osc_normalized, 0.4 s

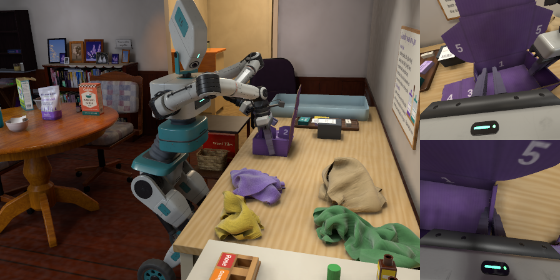R 498 -102 23, 24 1 -97, 4 -100 0, 9. L 474 71 106, 87 -10 -49, -11 -99 0, 16. Base. Camera 793 -1705 609, -32 89 -31, 94 33 -3

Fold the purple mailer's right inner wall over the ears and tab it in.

[0.000, 0.000, 0.000, 0.000, 0.000, 0.000, 0.90, -0.276, -0.558, 0.020, -0.014, -0.065, -0.431, 0.76, 0.000, 0.000, 0.000]
